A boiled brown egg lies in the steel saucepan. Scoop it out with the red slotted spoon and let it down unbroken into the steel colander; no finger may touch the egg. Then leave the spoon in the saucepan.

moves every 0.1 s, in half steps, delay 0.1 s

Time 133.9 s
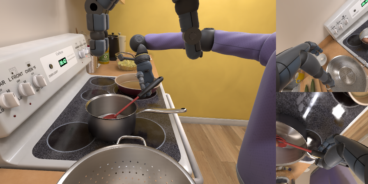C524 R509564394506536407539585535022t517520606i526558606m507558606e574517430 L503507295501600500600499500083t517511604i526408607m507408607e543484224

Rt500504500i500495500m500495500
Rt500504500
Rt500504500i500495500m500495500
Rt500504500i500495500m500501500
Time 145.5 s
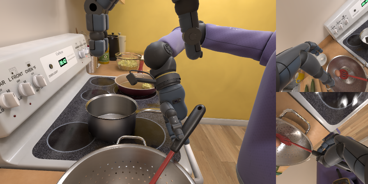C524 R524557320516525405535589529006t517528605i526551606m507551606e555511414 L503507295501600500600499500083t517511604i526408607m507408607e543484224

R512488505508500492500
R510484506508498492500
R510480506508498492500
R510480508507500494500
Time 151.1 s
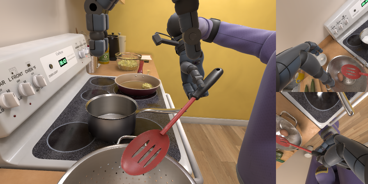C524 R536536339512518402525595520006t517528605i526551606m507551606e576508431 L503507295501600500600499500083t517511604i526408607m507408607e543484224

R480492598503510503500
R476494601503512503500e549508521
R477498603500512502500e544508518
R481500602500512500500e538510513
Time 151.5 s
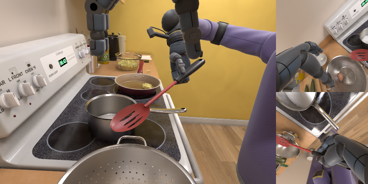C524 R530535361504520402524595520006t517528605i526551606m507551606e588510436 L503507295501600500600499500083t517511604i526408607m507408607e543484224

R482506601500512500500e532512511
R484510599500512502500e527510508
R484516593500512502500e520508507
R483520589500512502500e511506503
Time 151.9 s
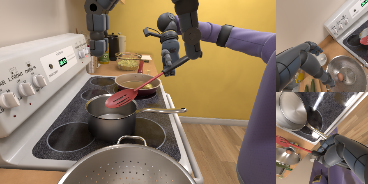C524 R526537383495519402526595517006t517528605i526551606m507551606e596512439 L503507295501600500600499500083t517511604i526408607m507408607e543484224

R481526579500510500500
R479534565500508500500
R476540537
R474544511501502498500
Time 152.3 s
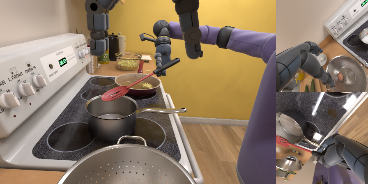C524 R521545400488519403527595515006t517528605i526551606m507551606e598514439 L503507295501600500600499500083t517511604i526408607m507408607e543484224

R473548492505502495500
R475548484506502492500
R476538479507500488500
R474526480511500485500
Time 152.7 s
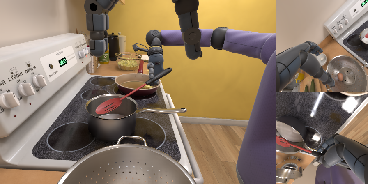C524 R516555399489523403532593518006t517528605i526551606m507551606e591515438 L503507295501600500600499500083t517511604i526408607m507408607e543484224

R477520481509500485500
R482520484506500490500e463492483
R489520490e474496488
R494518493
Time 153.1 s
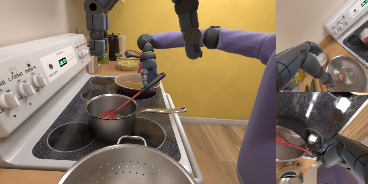C524 R511561395492529405540589523006t517528605i526551606m507551606e582515434 L503507295501600500600499500083t517511604i526408607m507408607e543484224

R499512496
hold
hold
R503496497
Rt501518493i500487494m500493497
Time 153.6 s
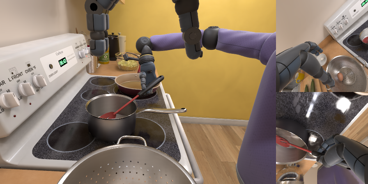C524 R510563395492529405540589523006t517528605i526551606m507551606e580515433 L503507295501600500600499500083t517511604i526408607m507408607e543484224

Rt500506498i500495498m500498499
R502496500t500499500i500501500m500501500
Rt500497500i500503500m500503500
Rt500496500i500505500m500505500
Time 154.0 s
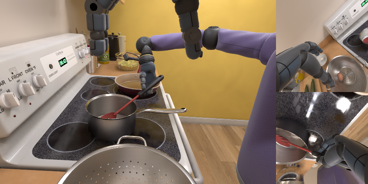C524 R510563395491529405540589523009t517526605i526552606m507552606e580515433 L503507295501600500600499500083t517511604i526408607m507408607e543484224

Rt500484500i500518500m500513500
Rt500478500i500525500m500524500
Rt500481500i500520500m500520500
Rt500489500
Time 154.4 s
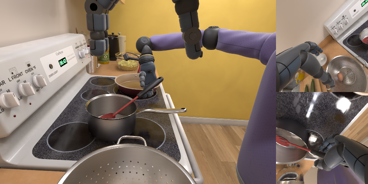C524 R510563395491529405540589523043t517511606i526570607m507570607e580515433 L503507295501600500600499500083t517511604i526408607m507408607e543484224

hold
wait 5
R502498500
R499498502
R491496513
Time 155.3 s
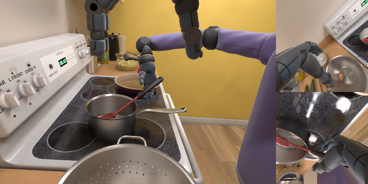C524 R510563395491529405540589523057t517504606i526577606m507577606e580515433 L503507295501600500600499500083t517511604i526408607m507408607e543484224

R482496525
R479496540
R483492548
R494476549
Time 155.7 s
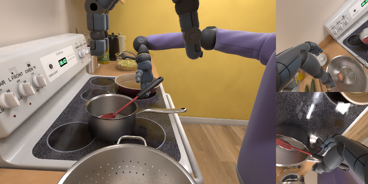C524 R506563401492529405540589523057t517504606i526577606m507577606e576515431 L503507295501600500600499500083t517511604i526408607m507408607e543484224

R506460546
R514442538
R520434530
R522438521
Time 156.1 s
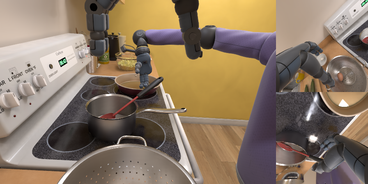C524 R506556411491529405540589523057t517504606i526577606m507577606e575514431 L503507295501600500600499500083t517511604i526408607m507408607e543484224

R522448513
R516468504
hold
hold
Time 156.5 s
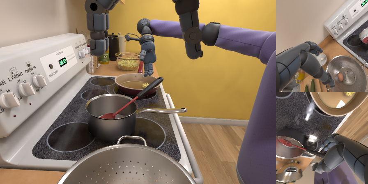C524 R510546415491529405540589523057t517504606i526577606m507577606e579511433 L503507295501600500600499500083t517511604i526408607m507408607e543484224

hold
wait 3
R501496496
hold
R503496497
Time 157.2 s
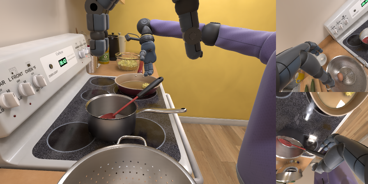C524 R509546415491529405540589523057t517504606i526577606m507577606e579511432 L503507295501600500600499500083t517511604i526408607m507408607e543484224

hold
hold
hold
hold
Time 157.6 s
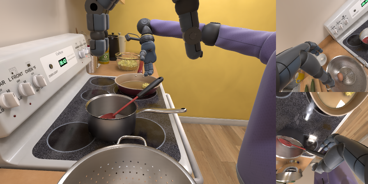C524 R510546415491529405540589523057t517504606i526577606m507577606e579511433 L503507295501600500600499500083t517511604i526408607m507408607e543484224

hold
hold
hold
hold
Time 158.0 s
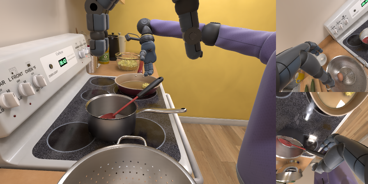C524 R510546415491529405540589523057t517504606i526577606m507577606e579511433 L503507295501600500600499500083t517511604i526408607m507408607e543484224

hold
hold
hold
hold
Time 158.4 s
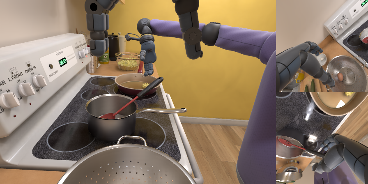C524 R510546415491529405540589523057t517504606i526577606m507577606e579511433 L503507295501600500600499500083t517511604i526408607m507408607e543484224

done
